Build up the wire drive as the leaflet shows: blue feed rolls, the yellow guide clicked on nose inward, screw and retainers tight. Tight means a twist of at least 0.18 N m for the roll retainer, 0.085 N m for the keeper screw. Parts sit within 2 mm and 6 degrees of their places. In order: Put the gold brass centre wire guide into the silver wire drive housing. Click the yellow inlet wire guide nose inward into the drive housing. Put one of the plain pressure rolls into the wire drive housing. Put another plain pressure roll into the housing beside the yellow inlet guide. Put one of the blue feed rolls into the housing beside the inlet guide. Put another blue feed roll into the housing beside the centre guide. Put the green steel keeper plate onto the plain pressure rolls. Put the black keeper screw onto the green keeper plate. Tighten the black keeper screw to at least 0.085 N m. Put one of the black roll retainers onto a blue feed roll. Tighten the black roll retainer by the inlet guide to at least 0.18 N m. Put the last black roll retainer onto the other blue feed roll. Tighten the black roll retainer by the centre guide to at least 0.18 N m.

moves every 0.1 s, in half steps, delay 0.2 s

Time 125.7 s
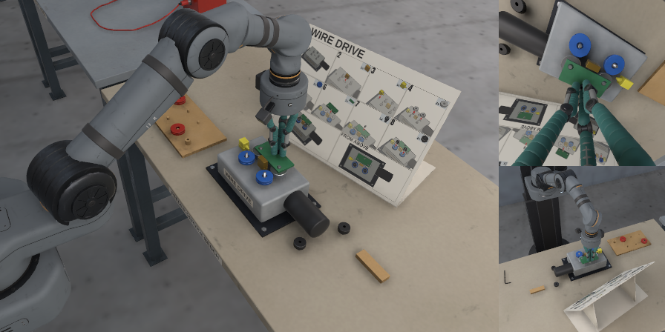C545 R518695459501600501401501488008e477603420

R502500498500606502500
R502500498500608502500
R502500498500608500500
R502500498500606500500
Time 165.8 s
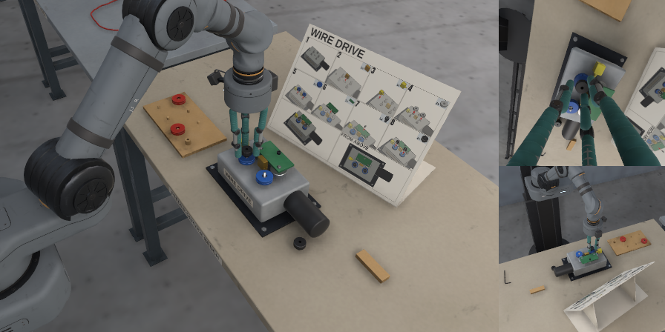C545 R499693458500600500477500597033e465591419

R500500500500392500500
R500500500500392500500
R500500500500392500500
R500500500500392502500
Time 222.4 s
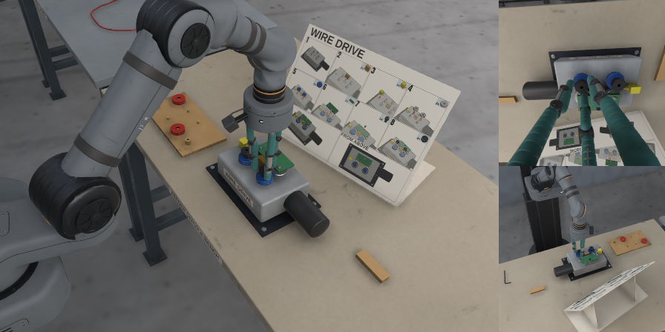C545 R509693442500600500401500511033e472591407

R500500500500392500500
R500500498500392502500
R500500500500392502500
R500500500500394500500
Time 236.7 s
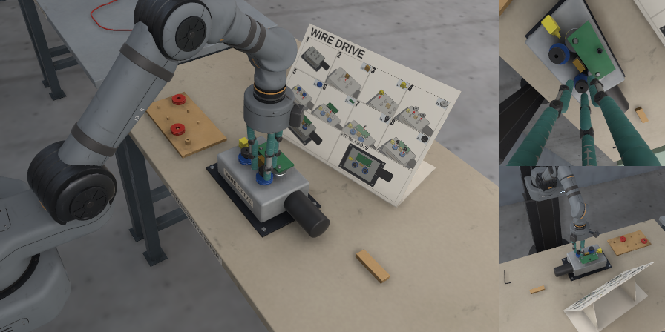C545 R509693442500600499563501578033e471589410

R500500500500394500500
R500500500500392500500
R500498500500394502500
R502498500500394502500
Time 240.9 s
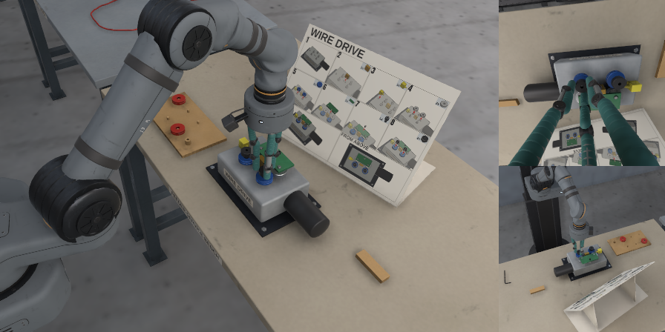C545 R509693442500600500415500553026e472590407

R500500500500606498500
R500500500500606498500
R500500500500606498500
R500500502500606498500
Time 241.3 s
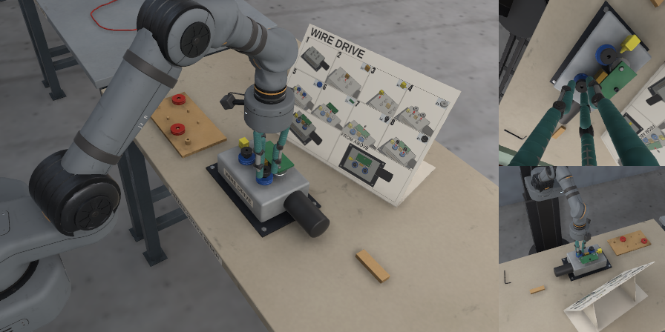C545 R509693442500600500479500598026e472590408

R500500502500606498500
R500500502500606498500
R500500500498606498500
R500500500498606498500
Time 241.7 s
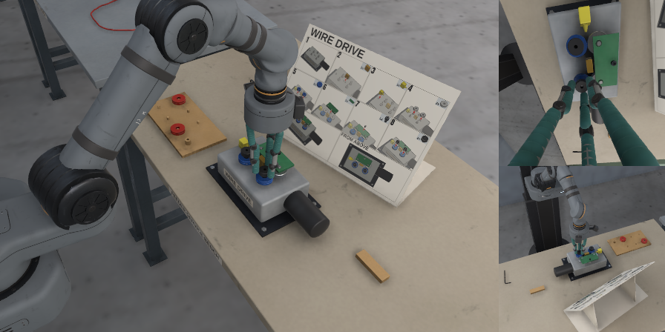C545 R509693442500600500548500588026e471589409

R500500500498608498500
R500500502500606500500
R500500502500608500500
R500500502498610498500
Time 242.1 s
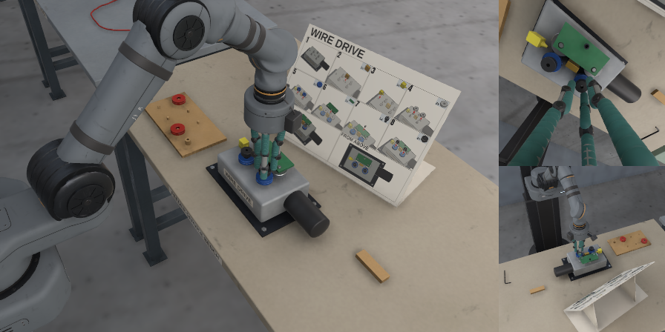C545 R509693442500600500596500527026e470589411

R500500502498610498500
R500500502500602500500
R500500502500568500500
hold
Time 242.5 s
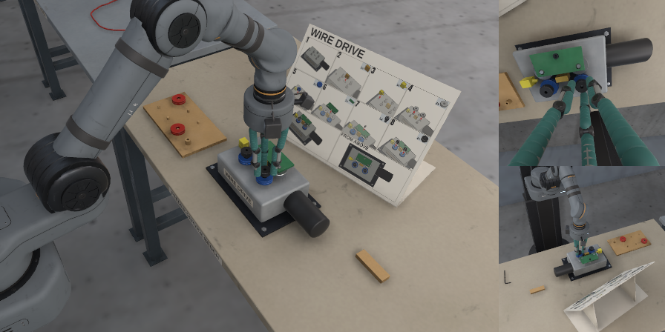C545 R509693442500600500582500442026e468589413

R500500502500510500500
hold
R500500502500504500514
R500500502500504500506
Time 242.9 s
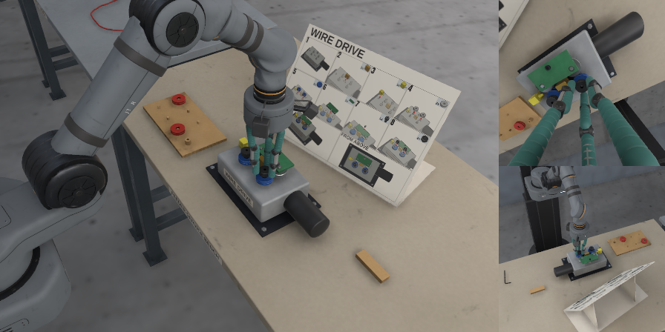C545 R509693442500600500569500428027e468589413

hold
hold
hold
R500500498
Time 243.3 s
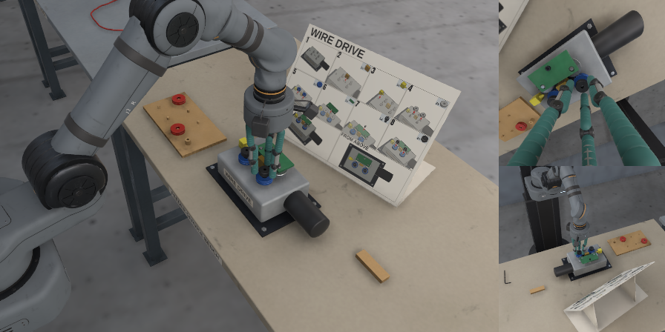C545 R509693442500600500568500427033e468589413

hold
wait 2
R500470500500498500540
R500442502498496496540
R502444502494488488540
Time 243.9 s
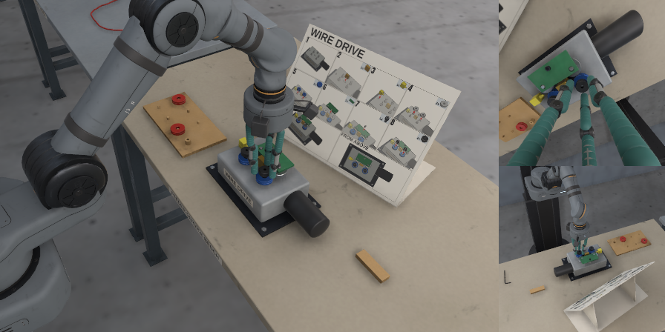C545 R509693442500600500568500427033e468589413

R500462502488480482540
R502470504484478480540e464482511
R504472506484478478540e466484512
R504472504482478478540
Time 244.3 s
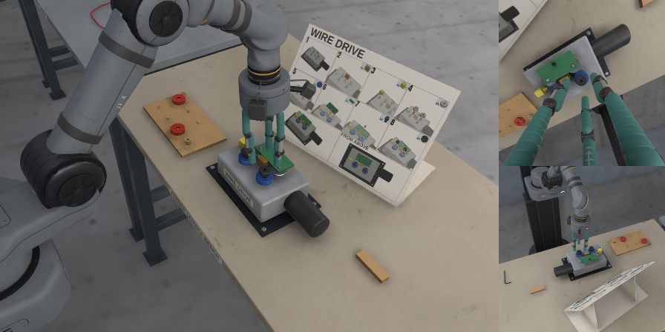C545 R510682443510599495575489435057e460583413

R502470506482478480540
R502470508480478480540
R502470508480478480540
R502472508480480482500
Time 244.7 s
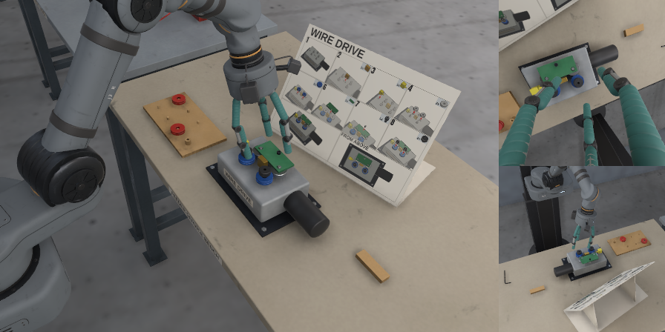C545 R510676443525596486581471448088e454581416

R502472508478480482500
R502472512476480482500
R502472512476480482500
R502472512476482482500
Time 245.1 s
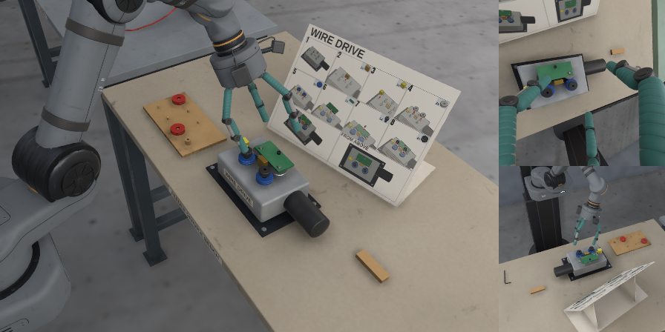C545 R511670445542588478582453467124e447579420

R502472512474482482500
R502472514474482482500
R502472514474484484500
R500472516474486484500
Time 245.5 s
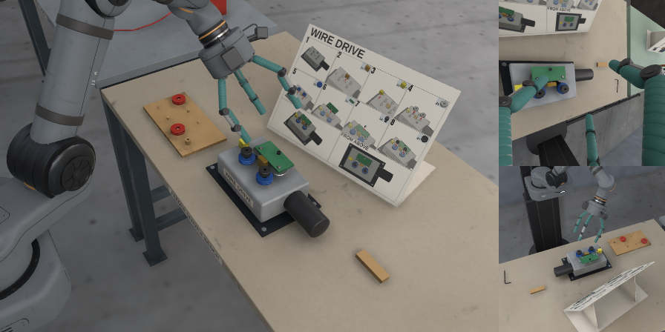C545 R511663448556577470578438489128e441580425

R500474514476488486500
R500484510484492492500
R502494504
R502498500
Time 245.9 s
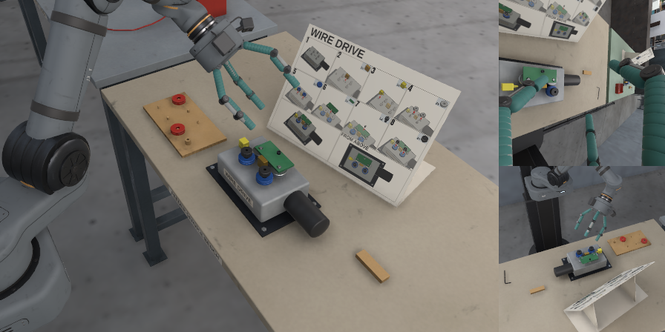C545 R511657451569563464570430512128e437583432

hold
hold
hold
hold
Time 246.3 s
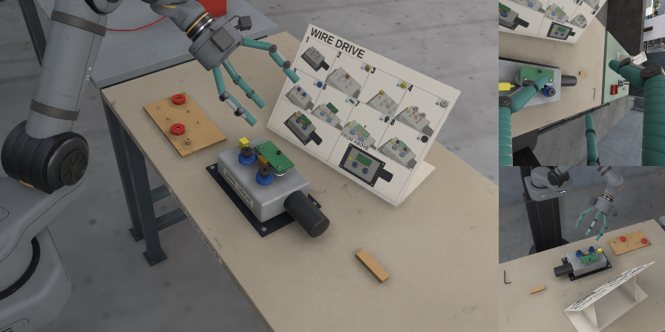C545 R511656452569562463570429513128e437583432

hold
hold
hold
hold
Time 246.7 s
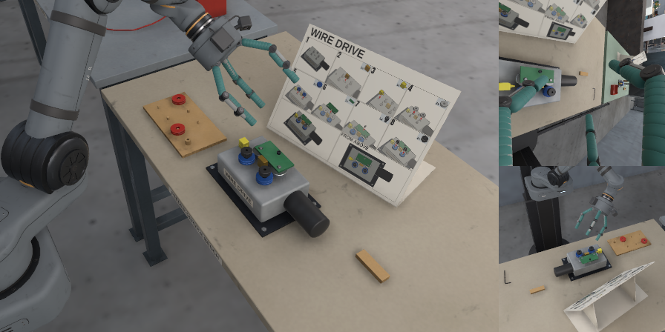C545 R511656452569562463570429513128e437583432

hold
hold
hold
hold
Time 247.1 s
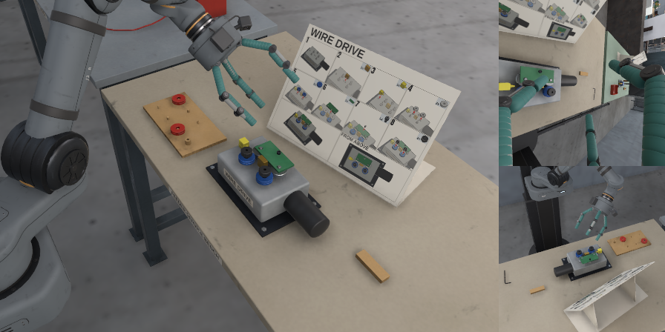C545 R511656452569562463570429513128e437583432

done
